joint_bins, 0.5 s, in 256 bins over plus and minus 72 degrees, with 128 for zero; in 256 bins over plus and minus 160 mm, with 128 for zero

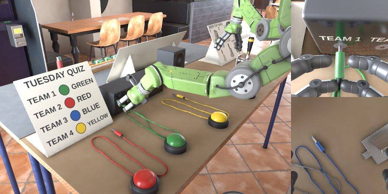R joints 43 6 55 53 135 137 -147, 468 -513 185, 15 3 -99, -57 -81 -11, 126, tips 18 -74 147, 18 74 147, -18 74 147, -18 -74 147. L joints 7 -26 56 58 21 -55 95, 585 241 48, 65 1 -76, 1 -100 0, 18, tips 18 17 131, 18 -17 131, -18 -9 130, -18 9 130. Torso joints 781. Base. Camera -78 876 546, 59 -68 -44, -75 -66 0

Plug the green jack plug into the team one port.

128 128 128 128 128 128 128 255 128 128 128 128 128 128 128 128 128 128 128 128 127 135 126 123 127 129 129 38 128 128 128 128 128 128 128 128 128 128 128 128 128 128 128 128
